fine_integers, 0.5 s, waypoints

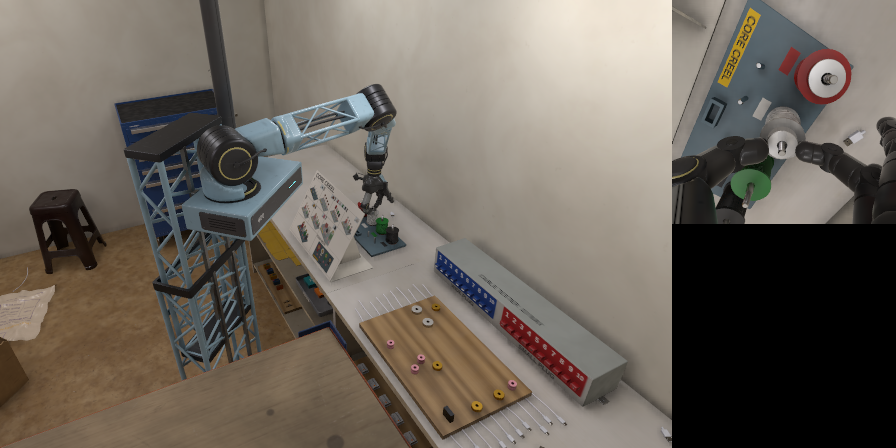R 270 740 87, -1 0 -100, 27 96 -1, 28, tips 0 -28 158, 30 110 168, 0 22 160, -30 112 167. Base. Camera 758 -1016 1156, -30 79 -53, 94 34 -2
26977,74043,8670,-4303,-31062,90,2755,0,-2845,15783,3034,11004,16770,0,2240,15981,-3034,11247,16714,0,0,0

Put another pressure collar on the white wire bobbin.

26977,74043,8670,-4302,-31066,114,3280,0,-3146,15788,3034,11071,16790,0,2553,15981,-3034,11203,16779,1,1,3
